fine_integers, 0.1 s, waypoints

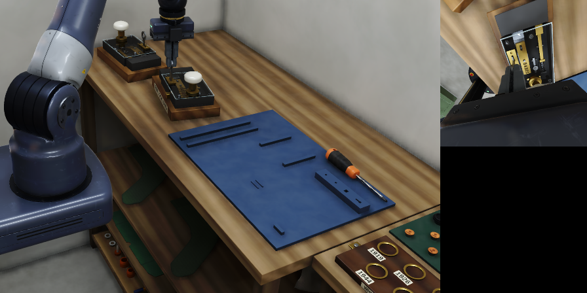R 488 323 120, 0 0 -100, 98 -19 0, 4. Base. Camera -147 -972 755, 45 72 -53, 87 -50 7
48791,32348,12027,24189,19985,-37,380,0,0,0

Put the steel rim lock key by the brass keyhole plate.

48791,32348,11027,24067,20147,-55,0,-20,12,-3
